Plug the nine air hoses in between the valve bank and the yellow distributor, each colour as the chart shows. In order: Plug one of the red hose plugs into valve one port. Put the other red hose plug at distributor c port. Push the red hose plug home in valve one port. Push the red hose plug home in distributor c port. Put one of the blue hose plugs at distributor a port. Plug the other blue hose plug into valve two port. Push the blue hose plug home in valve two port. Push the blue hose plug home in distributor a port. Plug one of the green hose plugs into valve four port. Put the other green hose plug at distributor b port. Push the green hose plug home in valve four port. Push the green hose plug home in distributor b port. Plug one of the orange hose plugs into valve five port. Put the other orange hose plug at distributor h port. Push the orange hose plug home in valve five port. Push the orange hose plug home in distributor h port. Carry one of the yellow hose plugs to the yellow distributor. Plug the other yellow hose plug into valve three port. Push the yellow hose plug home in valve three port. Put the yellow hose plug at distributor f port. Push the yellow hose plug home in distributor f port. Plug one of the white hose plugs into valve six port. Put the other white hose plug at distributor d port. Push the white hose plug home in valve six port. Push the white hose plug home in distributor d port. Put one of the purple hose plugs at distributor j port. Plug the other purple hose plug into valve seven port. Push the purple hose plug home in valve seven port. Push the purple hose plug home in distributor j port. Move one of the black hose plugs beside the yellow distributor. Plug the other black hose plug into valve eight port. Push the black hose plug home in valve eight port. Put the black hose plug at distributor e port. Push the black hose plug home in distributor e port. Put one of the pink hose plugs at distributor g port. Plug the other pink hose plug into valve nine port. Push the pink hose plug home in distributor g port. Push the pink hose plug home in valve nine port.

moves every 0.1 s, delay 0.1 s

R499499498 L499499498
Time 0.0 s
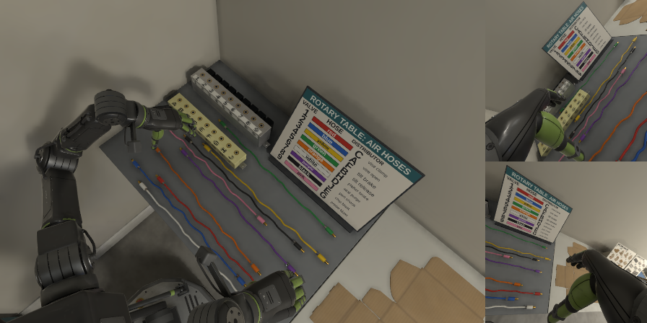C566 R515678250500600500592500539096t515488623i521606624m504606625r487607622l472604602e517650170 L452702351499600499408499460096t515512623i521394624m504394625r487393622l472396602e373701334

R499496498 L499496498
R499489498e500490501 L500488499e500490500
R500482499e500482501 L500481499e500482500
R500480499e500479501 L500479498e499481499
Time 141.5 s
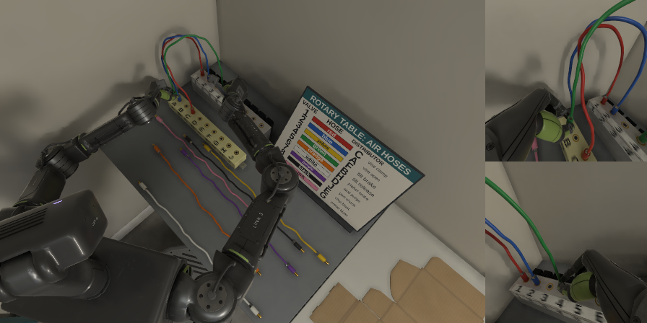C566 R487735424452570552570495571000t517537625i516554626m507544569r490540562l478540556e525691312 L440734415554574539558500419002t515465624i516442626m507455562r490456555l478457550e364718338

R500519497
R499521497l501500501
R499522497m500500501r499500501
R498518498
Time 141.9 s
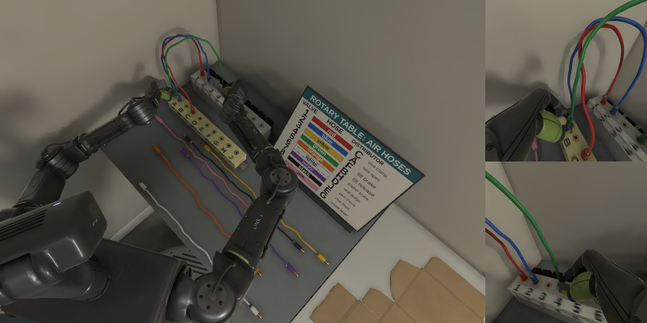C566 R487737423452570553570494571000t518537625i516554626m507544570r490540562l479540556e525693312 L440734415554574539558500419002t515465624i516442626m507455562r490456555l478457550e364718339

hold
R498518498
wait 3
R499511498t498508497i501493497
R500504498t497501499i500501499m500500502r500500502l500500501e499494503
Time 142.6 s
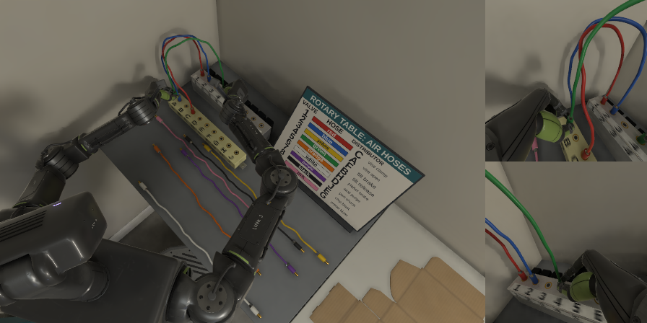C566 R487737423452570553570494571000t518537625i516554626m507544570r490540562l479540557e525693312 L440734415554574539558500419002t515465624i516442626m507455562r490456555l478457550e364718339

R500499499t497493499i499509499m500500503l500500502e500493501 L500501500
R500495497t497491500i498512500m500500504r500500502 L500502497
R505489489499501500500t498490500i499513500m500500502r500500502l500500502 L500503495
R510481480499500500500t499494500i499506500 L500504494
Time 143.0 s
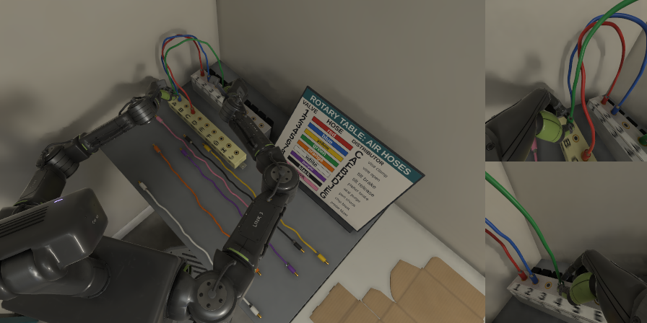C566 R487736423453571551570496571005t516532624i516561625m507544573r490540564l478540558e526690312 L440735416554574539558500419002t515465624i516442626m507455562r490456555l478457550e364718338

R514476472498500500500t500498500 L500505493
R518473468497500500500 L501505494
R521472468497499500500t500501500e529479477 L501505496
R524475470498498501500 L501506496
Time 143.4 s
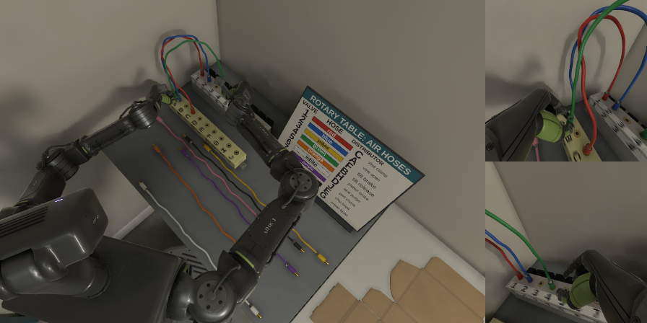C566 R495725411453573550571498570014t515526624i515567625m507544574r490540566l478540560e541682302 L440738414554574539558500419002t515465624i516442626m507455562r490456555l478457550e363720337

R532482479500495503500 L500507496
R539489489503492504500 L500506496500501500500
R536494495504492504500 L500504496
R527497498503494504500e509497487 L500502497
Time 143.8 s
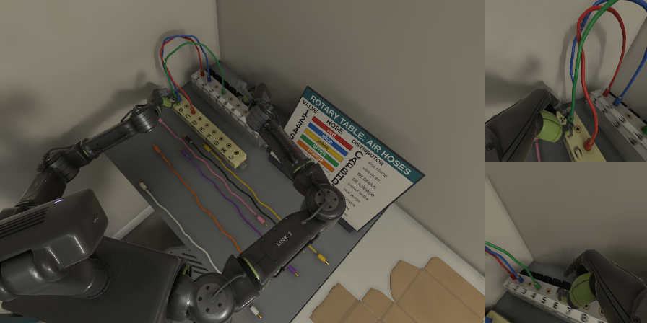C566 R510718403446570547565499576013t515527624i515567625m507544574r490540566l478540560e551680291 L441741412555574538558500418002t515465624i516442626m507455562r490456555l478457550e363722336

R513498499e503495496
R503497499501499500500e500499500
Re499500502
hold
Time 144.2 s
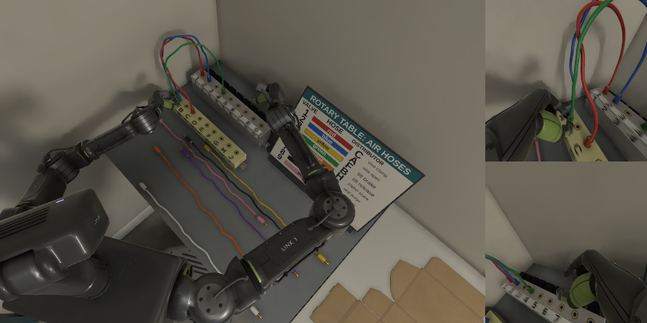C566 R515718403442567546562499579013t515527624i515567625m507544574r490540566l478540560e552679289 L441742412555575538558500418002t515465624i516442626m507455562r490456555l478457550e363721335

L499500499
hold
hold
hold
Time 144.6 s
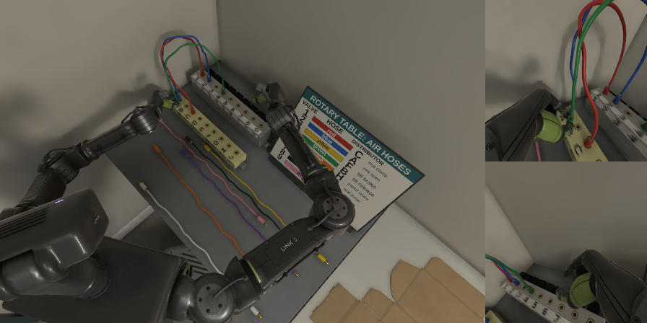C566 R515718403442567546562499579013t515527624i515567625m507544574r490540566l478540560e552679289 L441742412555574538558500418002t515465624i516442626m507455562r490456555l478457550e363722336

hold
hold
L505502502500500499500
L512505506
L514506507499500499500e516498505
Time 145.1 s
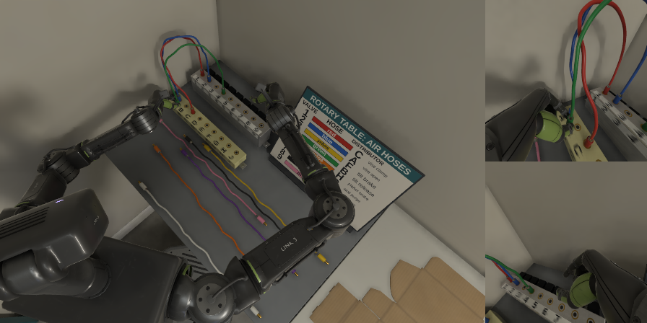C566 R515718403442567546562499579013t515527624i515567625m507544574r490540566l478540560e552679289 L442743413555574538558499418002t515465624i516442626m507455562r490456555l478457550e366722336

L513505506499500498500e514497504
L509503504
L504501501
L500500500
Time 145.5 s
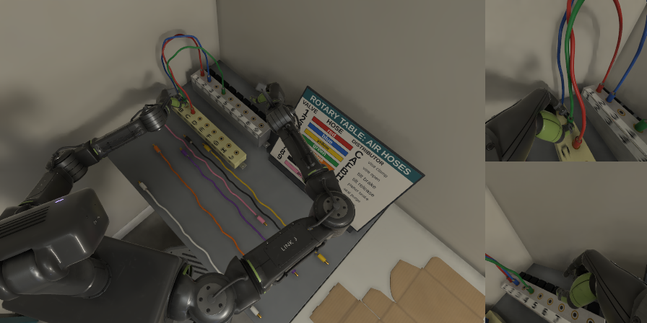C566 R515718403442567546562499579013t515527624i515567625m507544574r490540566l478540560e552679289 L448745416557574537558497418002t515465624i516442626m507455562r490456555l478457550e370722337

hold
hold
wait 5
L498501499499500501500
L497502500498500502500
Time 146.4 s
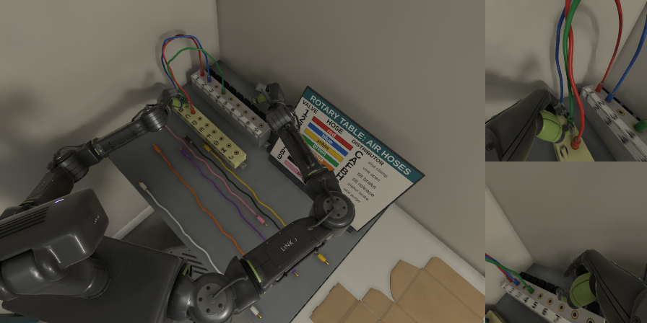C566 R515718403442567546562499579013t515527624i515567625m507544574r490540566l478540560e552679289 L448746416556574537558497418002t515465624i516442626m507455562r490456555l478457550e370722337

L497502500499500502500
L497502500
L497503501
L498503501
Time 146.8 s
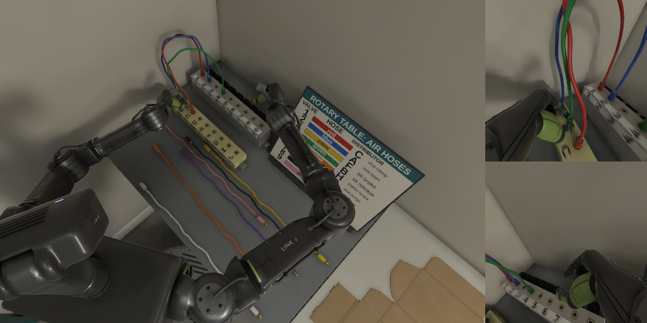C566 R515718403442567546562499579013t515527624i515567625m507544574r490540566l478540560e552679289 L447748416555575536558497418002t515465624i516442626m507455562r490456555l478457550e370722337

hold
L499500499
hold
hold
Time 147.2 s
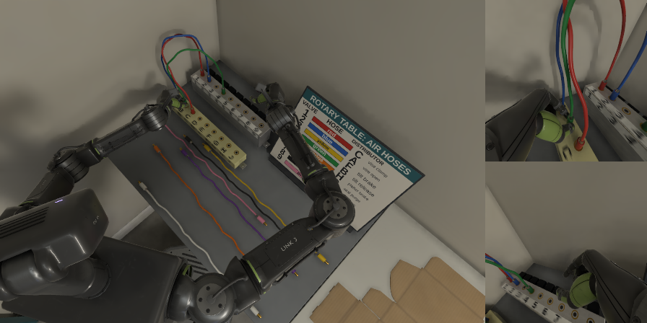C566 R515718403442567546562499579013t515527624i515567625m507544574r490540566l478540560e552679289 L447748417555575536558497418002t516465624i516442626m507455562r490456555l478457550e370722337

L499502498
L499504497
L500506497t501478491i504521491m500500501r500500501l500501501
L500508498t502474489i505525489
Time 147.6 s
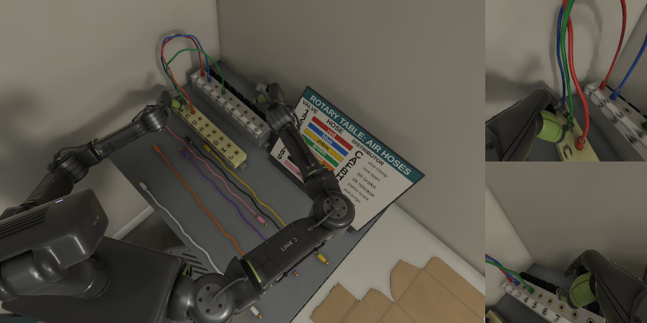C566 R515718403442567546562499579013t515527624i515567625m507544574r490540566l478540560e552679289 L446749416555575537558498418001t516465624i516442626m507455562r490456555l478458550e370722337

Lt502471487i506528486
Lt503468484i507532483
Lt503465482i507535480l501500500
Lt504464481i508536479
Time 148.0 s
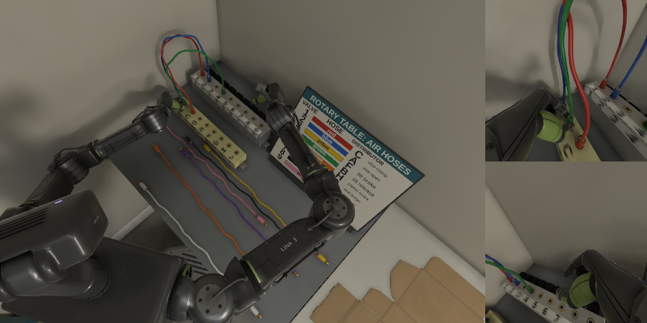C566 R515718403442567546562499579013t515527624i515567625m507544574r490540566l478540560e552679289 L446750416555575537558498418001t516464624i516442625m507455563r490456556l478458551e370723336

Lt502472487i505529486
L499503499t500490497i501510497l499500500
L499502499t500501500i499499500
L499500499t500503500i499497500
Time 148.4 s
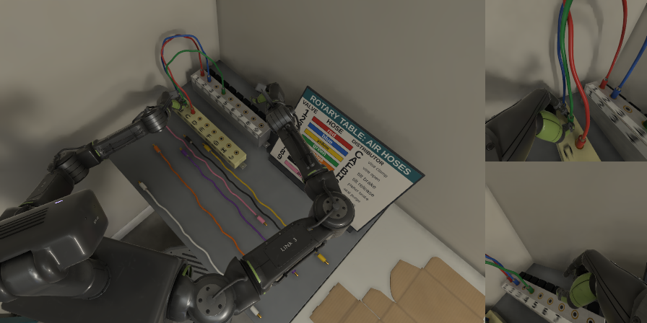C566 R515718403442567546562499579013t515527624i515567625m507544574r490540566l478540560e552679289 L446750416555575537558498418002t516465624i516441626m507455563r490456556l477458551e370723336

L499496499t500505500i499495500
L498488499t499505500i499495499m500502503r500502504l501500501
L498481499m500501503r500501504l502502503
L498487498i500499500m499501507r500501505l502502506
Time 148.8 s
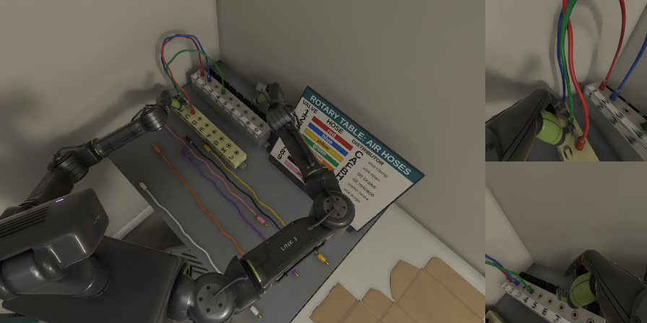C566 R515718404442567546562499579013t515527624i515567625m507544574r490540566l478540560e552679289 L446747416555575536558497418009t516470624i515436625m507456564r490458558l477459552e370722337

Lm499500504r500500502l501501503
Lr500503504l500500502
Lm500501504r500502504l500500502
Lt500496500i501506500m500500505r500501504l501501504
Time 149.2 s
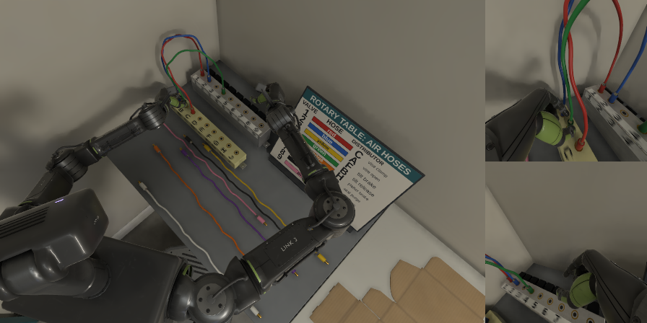C566 R515718403442567546562499579013t515527624i515567625m507544574r490540566l478540560e552679289 L446745416555575536558497418010t515471624i515435626m506457570r490460564l478460556e369721337

L500498501m500500505
L500498502t500496500i501507500
L500497501t499496500i500506500
Li500506500
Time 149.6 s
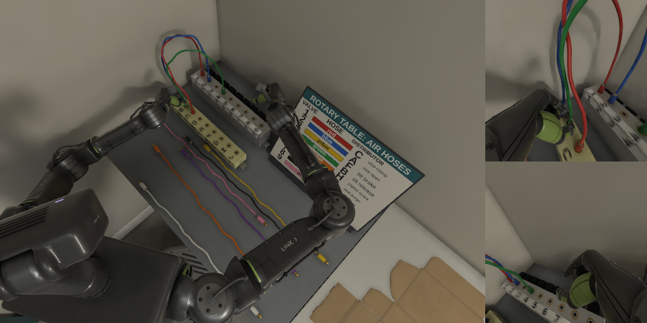C566 R515718403442567546562499579013t515527624i515567625m507544574r490540566l478540560e552679289 L446745417555575536558497418002t515466624i516443626m506457574r490460566l479461559e370721338

Lt500496500i501507499
Lt501496499i501507498
Lt502484495i503518493m500500497r500500498l500499498
L499501499t503473489i505528487r500500497l501500497
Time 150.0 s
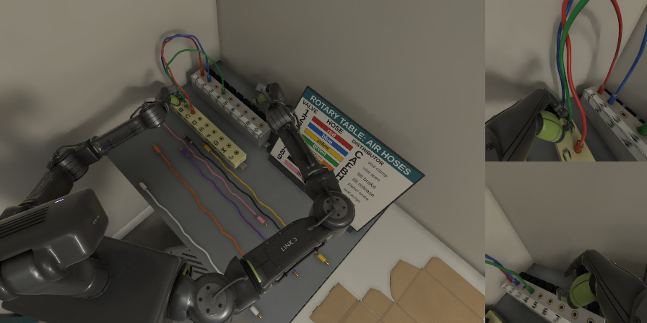C566 R515718403442567546562499579013t515527624i515567625m507544574r490540566l478540560e552679289 L446745417555575536558497418000t515465624i516446626m506457574r490460566l479461559e370721338

L499503499t503470487i506531484m500500497l501500497
L500506499m500500497r500500497l501500497
L500509498500500500500m500500497r500500497e501501500
L499512498t503470487m500500497l500500498
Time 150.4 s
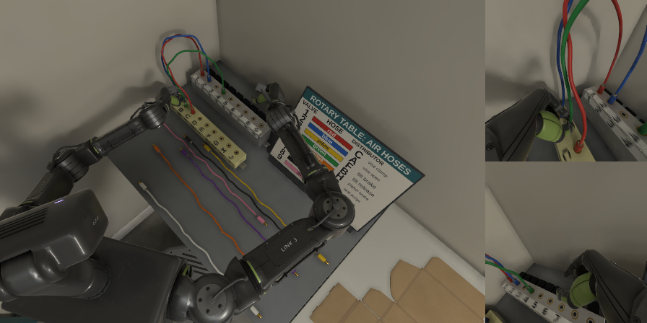C566 R515718403442567546562499579013t515527624i515567625m507544574r490540566l478540560e552679289 L447745417555575537558498418000t515465624i517447626m506457570r490460562l479461555e370721337

L498514498i506531484m500500497r500500497l500500498
L497517498
L497519498m500500497r500499497l500499498
L497521498
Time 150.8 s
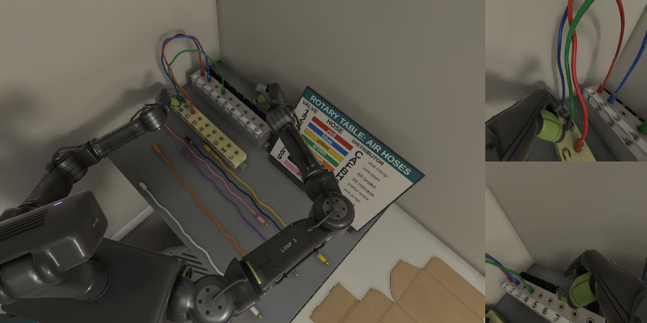C566 R515718403442567546562499579013t515527624i515567625m507544574r490540566l478540560e552679289 L446747417556574538558498418000t516465625i517448626m506457567r490460559l479461553e369722337

Lt503469486m500500497r500499498
Lm500499498r500499498l500499499
L498517497
hold
R499500500 L498516497m500499499r500499500
R498500496498499497500 L499510499t500478491i504520490m500500502r500500501l500500501
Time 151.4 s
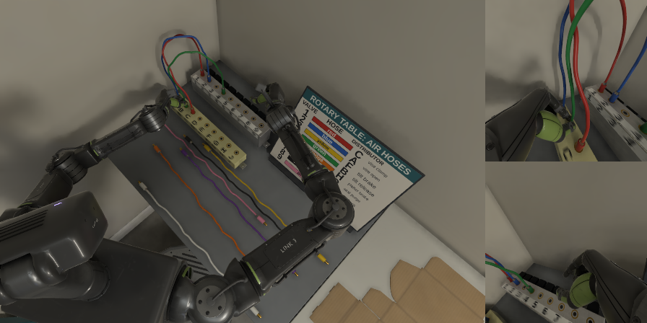C566 R515718403442567546562499579013t515527624i515567625m507544574r490540566l478540560e552679289 L446747417556573538557499418000t518465625i517448626m506456563r490458556l478459551e369722337

R497500492496498494500 L500503500t497494497i500501497m500500506r500501506l500501503
R497499489495498491500 L500499500t497506500i498484501m500503509l500501505
R496499486494497489500 L498494499t497508500i498485500m500501506
R495499484493496489500 L490487493t498509500i499485500m500500502r500500502
